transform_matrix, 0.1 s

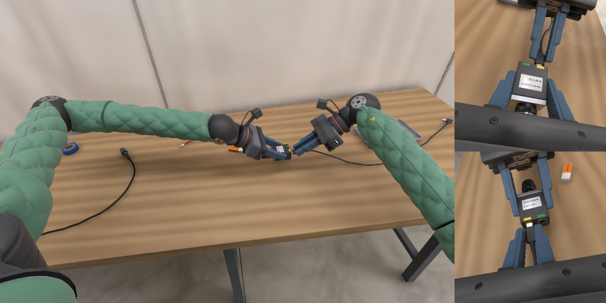R 771 152 73, -56 59 -59, 72 69 0, 15. L 739 199 68, 59 -60 -54, -71 -70 -1, 44. Camera 211 -117 607, 52 55 -65, 65 -75 -11
right matrix: -0.406 0.721 -0.561 0.771 0.421 0.693 0.585 0.152 0.811 0.001 -0.585 0.073; gripper: 0.015
left matrix: 0.378 -0.713 0.590 0.739 -0.392 -0.701 -0.595 0.199 0.838 -0.006 -0.545 0.068; gripper: 0.044

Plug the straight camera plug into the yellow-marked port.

right matrix: -0.406 0.721 -0.562 0.762 0.420 0.693 0.586 0.160 0.812 0.002 -0.584 0.075; gripper: 0.000
left matrix: 0.376 -0.713 0.592 0.740 -0.389 -0.702 -0.597 0.198 0.841 -0.006 -0.541 0.069; gripper: 0.028
